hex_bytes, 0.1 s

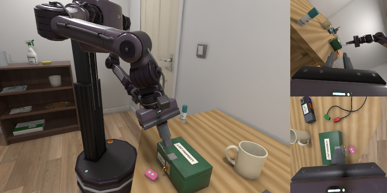R 70 291 382, 33 93 -13, -89 26 -38, 0. L 11 340 777, 39 0 -92, -54 -81 -23, 28. Camera 1233, 1 36 93, 100 -2 0

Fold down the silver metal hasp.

7DC86B87A800800800FFC800800800800800800BF3
